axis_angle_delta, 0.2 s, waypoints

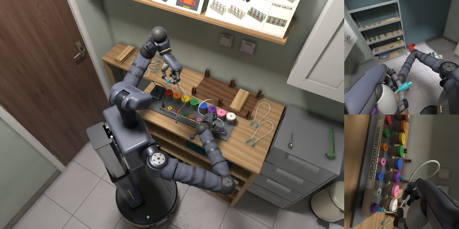R 535 -93 1018, 72 -19 -67, 26 97 0, 11, tips 18 29 106, 18 65 108, 6 43 74, -10 40 66, -22 39 60. L 284 14 1418, -37 -21 -91, -51 86 0, 1, tips 18 -35 106, 19 -56 107, 6 -45 63, -10 -43 56, -22 -42 51. Base. Camera -63 -646 2204, 27 51 -81, 86 -50 -3

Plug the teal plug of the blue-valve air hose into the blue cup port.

right position: -2.1 3.5 -2.2; rotation: -0.07 -0.54 0.84 16.1; gripper: 1.1; thumb: 0.0 0.0 0.0; index: 0.0 0.0 0.0; middle: 0.0 0.1 -0.1; ring: 0.0 0.0 0.0; little: 0.0 0.0 0.0
left position: 0.0 0.0 0.0; gripper: 0.0; thumb: 0.2 -1.6 -0.8; index: 0.4 1.7 -1.1; middle: 0.0 0.1 0.0; ring: 0.0 0.0 0.0; little: 0.0 0.0 0.0
base: 0.0 0.0 0.0
